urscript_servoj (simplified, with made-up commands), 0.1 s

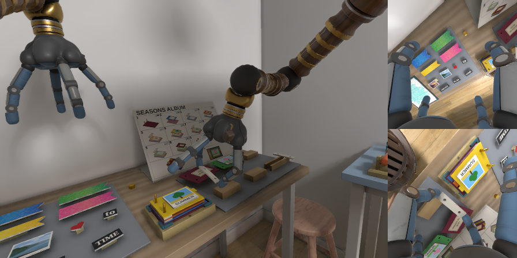R joints 22 56 -111 123 31 -81 109, 422 150 890, 26 29 -92, 96 -6 26, 85, tips 0 -53 179, 141 0 162, 0 52 179, -140 0 162. L joints 69 61 -66 108 66 -116 124, 623 462 1110, 5 -4 -100, 14 -99 4, 195, tips 0 110 179, 110 0 179, 0 -110 179, -110 0 179. Torso joints 438. Base. Camera 32 482 1125, 79 -58 -19, -60 -80 -8
right: servoj([0.3772, 0.9858, -1.9401, 2.1494, 0.5399, -1.4133, 1.9030])
right: rq_move(144)
right: set_thumb([0.000, -0.053, 0.179])
right: set_index([0.141, 0.000, 0.162])
right: set_middle([0.000, 0.052, 0.179])
right: set_ring([-0.140, 0.000, 0.162])
left: servoj([1.2064, 1.0564, -1.1559, 1.8851, 1.1574, -2.0184, 2.1688])
left: rq_move(0)
left: set_thumb([0.000, 0.110, 0.179])
left: set_index([0.110, 0.000, 0.179])
left: set_middle([0.000, -0.110, 0.179])
left: set_ring([-0.110, 0.000, 0.179])
set_torso([0.438])
set_base([0.000, 0.000, 0.0000])

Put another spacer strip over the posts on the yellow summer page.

right: servoj([0.2207, 0.9671, -1.8094, 2.0228, 0.6366, -1.4471, 1.8799])
right: rq_move(148)
right: set_thumb([0.000, -0.051, 0.179])
right: set_middle([0.000, 0.050, 0.178])
left: servoj([1.2072, 1.0555, -1.1561, 1.8850, 1.1572, -2.0177, 2.1677])
